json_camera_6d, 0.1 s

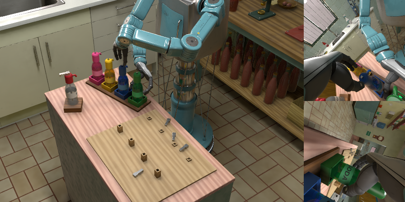R -67 -56 1842, -47 82 -33, 86 32 -40, 67, tips 15 6 124, 21 88 126, 4 88 125. L -147 -199 1808, 1 77 63, 50 55 -67, 47, tips 16 -16 125, 24 -78 126, 6 -77 125. Base. Camera 2098, 0 -77 -63
{"right": {"position": [-0.067, -0.056, 1.842], "rotation": [0.219, 0.473, 0.853, 0.857, 0.325, -0.400], "gripper": 0.067, "thumb": [0.015, 0.006, 0.124], "index": [0.021, 0.088, 0.126], "middle": [0.004, 0.088, 0.125]}, "left": {"position": [-0.147, -0.199, 1.808], "rotation": [0.867, -0.320, 0.381, 0.498, 0.548, -0.673], "gripper": 0.047, "thumb": [0.016, -0.016, 0.125], "index": [0.024, -0.078, 0.126], "middle": [0.006, -0.077, 0.125]}, "base": [0.000, 0.000, 0.000]}

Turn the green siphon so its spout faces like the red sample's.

{"right": {"position": [-0.067, -0.056, 1.842], "rotation": [0.219, 0.473, 0.853, 0.857, 0.324, -0.400], "gripper": 0.067, "thumb": [0.015, 0.006, 0.124], "index": [0.021, 0.088, 0.126], "middle": [0.004, 0.087, 0.126]}, "left": {"position": [-0.184, -0.215, 1.835], "rotation": [0.867, -0.317, 0.385, 0.499, 0.549, -0.670], "gripper": 0.047, "thumb": [0.015, -0.016, 0.125], "index": [0.024, -0.078, 0.126], "middle": [0.006, -0.077, 0.125]}, "base": [0.000, 0.000, 0.000]}
